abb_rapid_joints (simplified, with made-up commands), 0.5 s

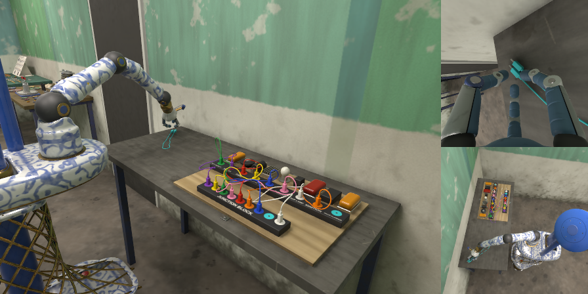R joints -21 61 -12 73 74 26 93, 733 251 62, 47 43 -77, -57 -52 -64, 23, tips 0 -20 147, 17 10 146, -16 10 146. Torso joints 577. Base. Camera -198 -1112 558, 65 66 -37, 72 -70 1
MoveAbsJ [-21.3,61.2,-11.6,72.7,74.2,25.7,92.8], v10, fine, tool0;
g_MoveTo 23.3;
Set_thumb [0.0,-20.3,146.5];
Set_index [16.9,9.9,146.1];
Set_middle [-16.5,9.6,146.4];
Set_torso [576.7];
Set_base [0.0,0.0,0.0];

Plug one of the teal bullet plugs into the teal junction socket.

MoveAbsJ [-20.7,62.1,-10.9,72.1,74.9,25.2,91.8], v10, fine, tool0;
g_MoveTo 23.6;
Set_thumb [0.0,-20.7,146.7];
Set_index [17.1,10.1,146.3];
Set_middle [-16.8,9.7,146.5];
Set_base [-0.1,0.1,0.0];
